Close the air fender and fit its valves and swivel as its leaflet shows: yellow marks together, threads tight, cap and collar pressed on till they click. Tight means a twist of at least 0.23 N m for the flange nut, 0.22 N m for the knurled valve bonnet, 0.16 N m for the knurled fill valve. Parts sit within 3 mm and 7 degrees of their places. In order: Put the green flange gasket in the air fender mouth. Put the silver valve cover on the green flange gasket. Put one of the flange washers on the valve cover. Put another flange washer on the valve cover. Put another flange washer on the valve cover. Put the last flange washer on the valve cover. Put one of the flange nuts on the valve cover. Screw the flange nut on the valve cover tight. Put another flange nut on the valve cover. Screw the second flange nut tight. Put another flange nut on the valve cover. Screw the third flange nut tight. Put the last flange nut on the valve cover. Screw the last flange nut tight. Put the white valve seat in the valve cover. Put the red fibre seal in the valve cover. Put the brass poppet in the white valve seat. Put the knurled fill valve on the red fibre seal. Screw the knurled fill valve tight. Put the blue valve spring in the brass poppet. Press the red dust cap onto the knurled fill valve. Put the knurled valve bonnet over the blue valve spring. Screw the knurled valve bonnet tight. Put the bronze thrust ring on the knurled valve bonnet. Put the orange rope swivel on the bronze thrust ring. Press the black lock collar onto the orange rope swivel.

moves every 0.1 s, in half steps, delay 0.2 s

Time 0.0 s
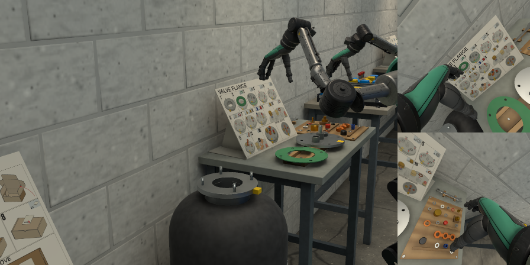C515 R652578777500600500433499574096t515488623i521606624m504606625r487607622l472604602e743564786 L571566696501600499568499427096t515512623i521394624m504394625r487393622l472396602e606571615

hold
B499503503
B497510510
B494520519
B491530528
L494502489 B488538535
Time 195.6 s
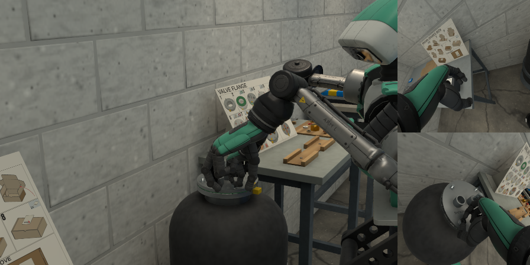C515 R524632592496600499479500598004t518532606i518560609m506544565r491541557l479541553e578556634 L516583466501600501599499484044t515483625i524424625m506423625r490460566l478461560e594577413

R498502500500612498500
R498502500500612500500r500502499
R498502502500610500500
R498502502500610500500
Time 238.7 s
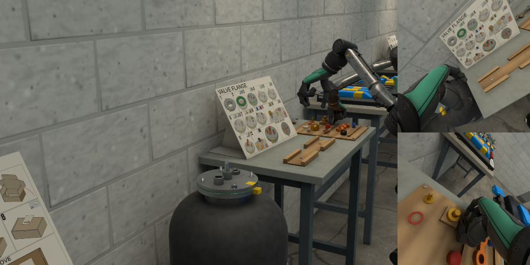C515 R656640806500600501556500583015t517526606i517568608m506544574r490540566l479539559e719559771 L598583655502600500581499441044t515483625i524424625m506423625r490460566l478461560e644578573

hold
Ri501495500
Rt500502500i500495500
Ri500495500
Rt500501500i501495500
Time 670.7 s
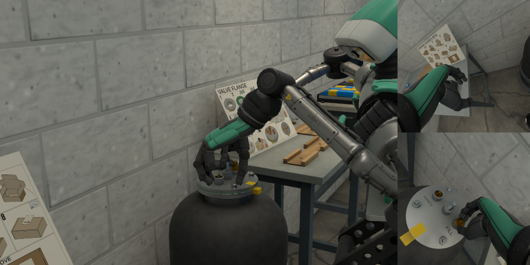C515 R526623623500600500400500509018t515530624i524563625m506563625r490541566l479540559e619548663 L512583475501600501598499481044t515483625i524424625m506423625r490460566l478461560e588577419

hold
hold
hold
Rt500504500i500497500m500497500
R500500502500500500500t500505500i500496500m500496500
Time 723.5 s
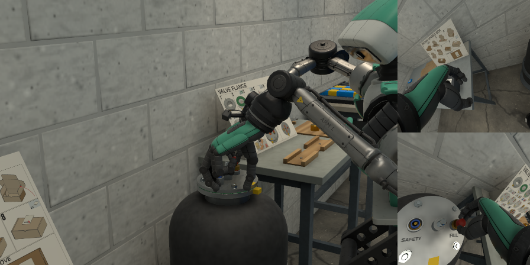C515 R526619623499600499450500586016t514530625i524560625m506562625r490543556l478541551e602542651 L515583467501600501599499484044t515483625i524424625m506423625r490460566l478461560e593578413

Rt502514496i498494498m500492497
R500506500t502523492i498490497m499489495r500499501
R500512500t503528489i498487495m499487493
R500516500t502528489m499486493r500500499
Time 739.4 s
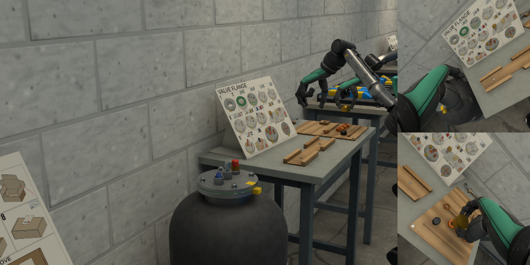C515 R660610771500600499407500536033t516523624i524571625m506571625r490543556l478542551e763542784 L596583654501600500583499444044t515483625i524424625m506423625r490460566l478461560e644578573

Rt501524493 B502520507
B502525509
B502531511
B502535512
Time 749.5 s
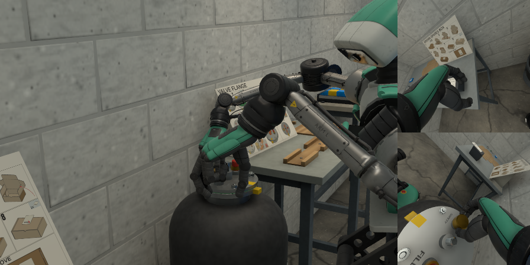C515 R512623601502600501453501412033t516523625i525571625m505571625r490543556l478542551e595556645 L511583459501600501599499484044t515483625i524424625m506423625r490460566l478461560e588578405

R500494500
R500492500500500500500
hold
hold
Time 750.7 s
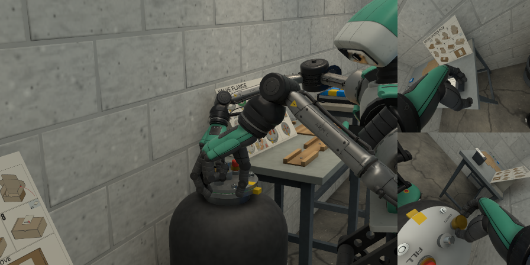C515 R512621601499600500477500403038t516520625i525574625m505574626r490543556l478542551e595556645 L511583459501600501599499484044t515483625i524424625m506423625r490460566l478461560e588578405

R500496498500388498500r500499502l500500503
R502498500502386498500m501500499r500498506l501498505
R502500500502386498500i499500500r500498504l501497506
R500500500502388498500r500498506l500499503
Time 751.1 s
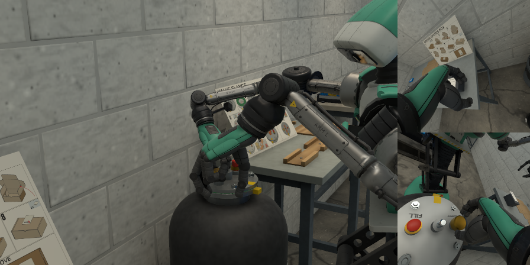C515 R512619601499600499554499416045t515517625i525576625m505577626r490543557l478542552e578560631 L510583459501600501599499484044t515483625i524424625m506423625r490460566l478461560e588578405

R500500500502388498500t500501499r500499505l500500502e461488429
R502500500504388499500l500500502
R502498502504388499500l501499503
R502498502504386501500r500500501l501499502e500462492
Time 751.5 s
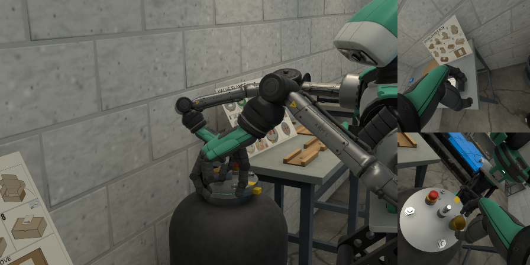C515 R512619601500600499598500480044t515517624i524576625m506576625r490540564l478540557e566560615 L510583459501600501599499484044t515483625i524424625m506423625r490460566l478461560e588578405

R502498502502386500500
R500498502502388500500e518444514
R500498502502388500500
R502498502502388500500e531442531
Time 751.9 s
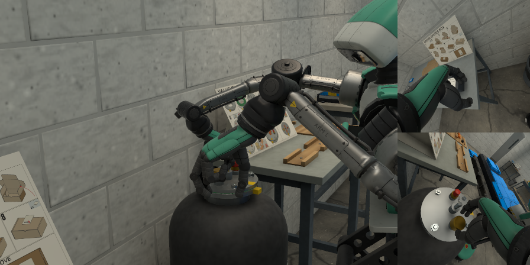C515 R512619601500600500582500557044t515518624i524576625m506576625r490540566l479539560e566553613 L510583459501600501599499484044t515483625i524424625m506423625r490460566l478461560e588578405

R502498500500388500500
R502498500500390500500e545466552
R502500500500390500500
R500498502500390500500
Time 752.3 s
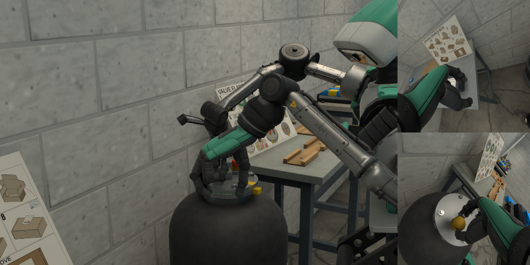C515 R512619601500600501515499599043t515518624i524576625m506576625r490540566l479539560e572542619 L510583459501600501599499484044t515483625i524424625m506423625r490460566l478461560e588578405

R500500500500388500500
R502500500500388500500
R502502500498388500500
R502506500498390500500e580530567
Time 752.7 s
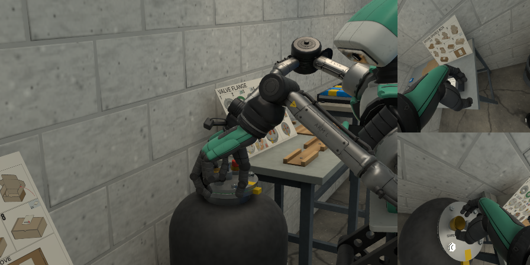C515 R512619601500600501439499580044t515518624i524576625m506576625r490540566l479539560e584538631 L510583459501600501599499484044t515483625i524424625m506423625r490460566l478461560e588578405

R500508500498396502500e574544560
R500510502498402500500e558542544
R497504505498432502500e536522524
R497502504498468502500
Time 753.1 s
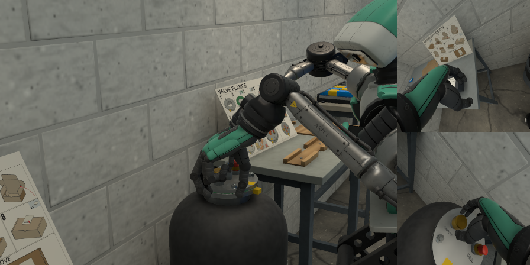C515 R512620600500600501401500515044t515518624i524576625m506576625r490540566l479539560e599543644 L511583459501600501599499484044t515483625i524424625m506423625r490460566l478461560e588578405

hold
hold
hold
hold
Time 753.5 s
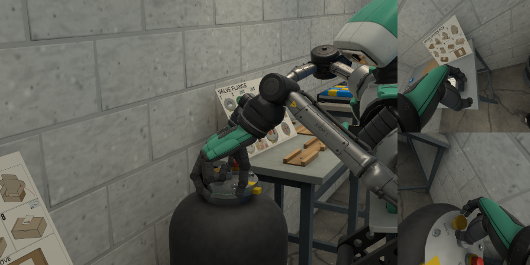C515 R512621601499600501400499491044t515518624i524576625m506576625r490540566l479539560e604546647 L510583459501600501599499484044t515483625i524424625m506423625r490460566l478461560e588578405

hold
R500500502
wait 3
Rt500504500i500496500m500496500
hold
Rt500504500i500496500m500496500
Rt500503500i500496500m500496500
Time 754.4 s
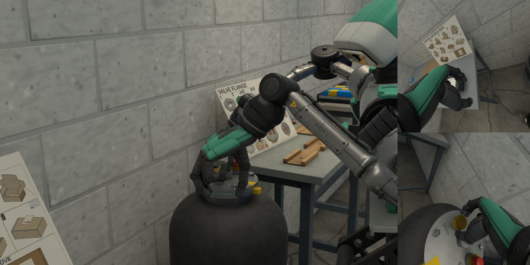C515 R512621601499600500400499492042t515518624i524576625m506576625r490540566l479539560e604546647 L510583459501600501599499484044t515483625i524424625m506423625r490460566l478461560e588578405

Rt500499500i500501500m500501500
R502500500t500505500i500498500m500498500r500500499l500500499
Rt500511498i499496499m500496499r500500497l500500497
R500500500500502500500t501514497i499493499m500494498l501500497
R500502500500532500500m500494498r500500497l501501497e490516500
R500502500500572500500t501513498i499492499m500492498r500500497l501501497
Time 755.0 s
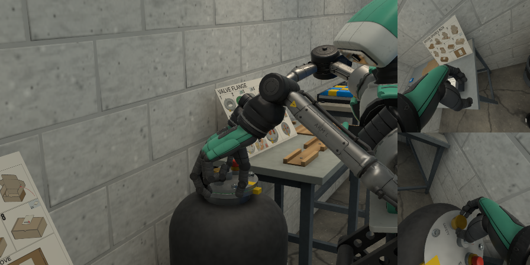C515 R512621601499600500400499492035t515523624i524573625m506572625r490540564l478539558e604546647 L510583459501600501599499484044t515483625i524424625m506423625r490460566l478461560e588578405

R498502500500600500500
R498502500500610500500r500500497l500500498
R498502500502612500500r500501497l500500498
R500504500502610500500
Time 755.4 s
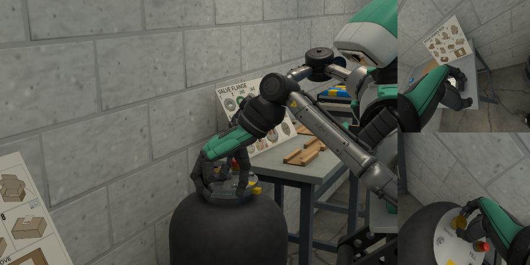C515 R512621601499600500410500543034t515522624i524571625m506571625r490540561l479540554e598547645 L511583459501600501599499484044t515483625i524424625m506423625r490460566l478461560e588578405

R500504500502610498500t502515497i499494499m500495499r500501498l500501498e420500431
R500502502502610498500e425502426
R500502502502612498500t503515497r500501498
R500504502502612498500e446516434
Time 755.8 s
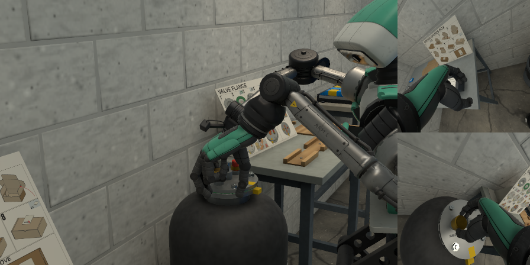C515 R512621601499600500466500594034t514522624i524571625m506571625r490541558l478540552e582547634 L511583459501600501599499484044t515483625i524424625m506423625r490460566l478461560e588578405

R500504502500610498500e451506431
R500504502500610498500r500501499l500501499e460498433
R502504502500610500500
R500502502502612500500e477528461
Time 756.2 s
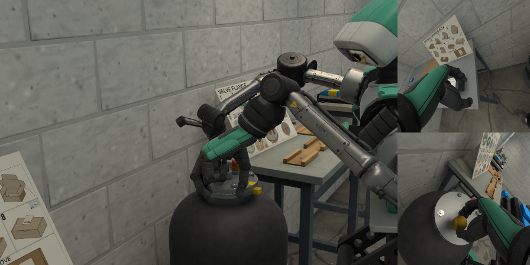C515 R512621601500600501542499591034t514522624i523571625m507571625r490542556l478541552e571549620 L511583459501600501599499484044t515483625i524424625m506423625r490460566l478461560e588578405

R500504502500612498500
R500502502500610498500
R502504502500610500500
R501504504500610500500t504515497m499494498r499501500
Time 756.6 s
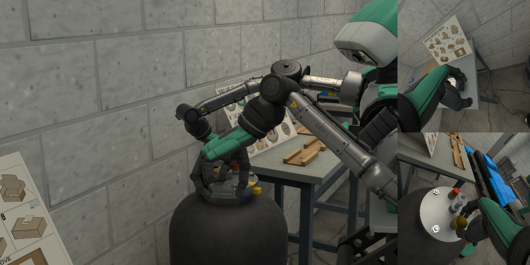C515 R512621601501600501594499534034t514522624i523571625m507571625r490542556l478542551e565554611 L511583459501600501599499484044t515483625i524424625m506423625r490460566l478461560e588578405

R501504504500612500500
R502504502500612500500
R501504504500610502500
R501504504500610502500
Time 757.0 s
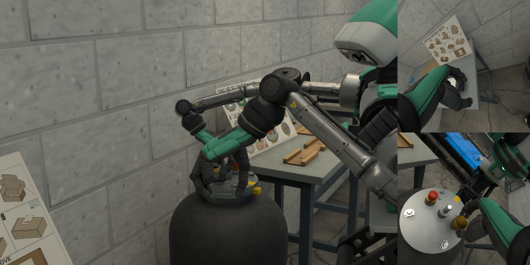C515 R512621601501600501591499458034t515522624i523571625m506571625r490543556l478542551e566560614 L510583459501600501599499484044t515483625i524424625m506423625r490460566l478461560e588578405

R501502504498612500500
R502502502498612500500
R502504502500612502500
R502504502500612502500e590472569
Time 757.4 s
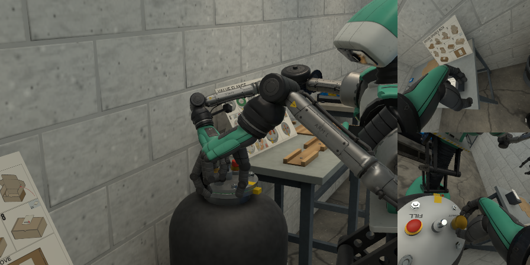C515 R511621601501600501535500406034t515522624i523571625m505571625r490543556l478542551e577559630 L510583459501600501599499484044t515483625i524424625m506423625r490460566l478461560e588578405

R501504504500612502500
R501504504500610502500
R502502502498578502500
R502502500498536502500
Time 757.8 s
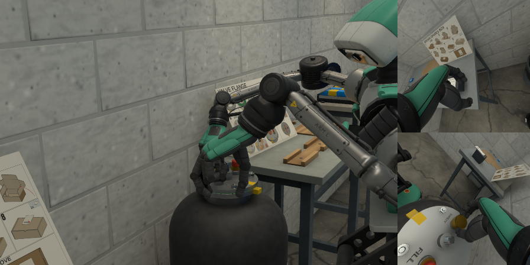C515 R511621601501600501458501409034t516523624i524572625m505571625r490543556l478542551e594554644 L511583459501600501599499484044t515483625i524424625m506423625r490460566l478461560e588578405

R500504500498510502500
hold
hold
R502502500500494500500t501512497
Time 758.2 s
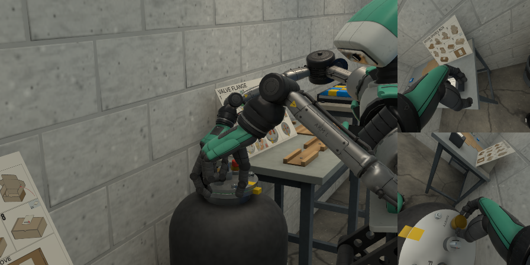C515 R511621601500600499436499423034t516523624i523572626m505571625r490543556l478542551e601550647 L510583459501600501599499484044t515483625i524424625m506423625r490460566l478461560e588578405

R502500498500486500500t500505499i500497499m500497499
R500500498500468500500t500499500i500501500m500501500
R500496500500448500500t500499500
R500492500500422500500t500499500i500502500m500502500
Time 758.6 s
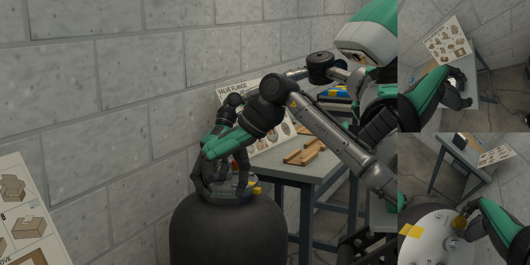C515 R512621601500600499442500419035t516522624i523572625m505572625r490543556l478542551e600551647 L510583459501600501599499484044t515483625i524424625m506423625r490460566l478461560e588578405

R500490500500400500500t500498500i500502500m500502500
R500490498500390500500t500496500i500503500m500503500
R498490498498388500500t499496500i500502500r500500503l500499501
R498492500500388500500m501502500r500498506l501498505
